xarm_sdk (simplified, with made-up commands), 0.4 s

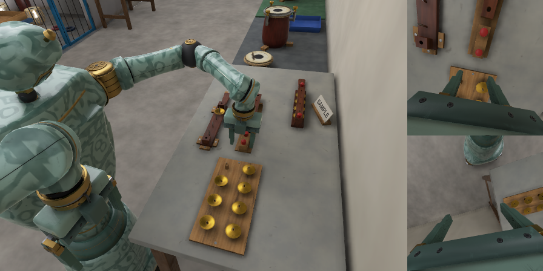R 410 -182 272, 0 0 -100, 0 100 0, 110. L 545 309 86, -1 1 -100, 100 6 -1, 55. Base. Camera 706 -316 713, -32 66 -68, 92 37 -7
right.set_servo_cartesian([410.3, -182.1, 272.2, -179.9, 0.0, -180.0])
right.set_gripper_position(850)
left.set_servo_cartesian([544.6, 308.8, 86.2, -179.4, -0.6, 93.7])
left.set_gripper_position(424)
base.move(0.0, 0.0, 0.0)

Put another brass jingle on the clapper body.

right.set_servo_cartesian([410.4, -182.2, 272.1, -180.0, -0.1, -180.0])
left.set_servo_cartesian([583.8, 255.4, 51.3, -179.8, -0.5, 93.6])
base.move(0.0, 0.1, 0.0)
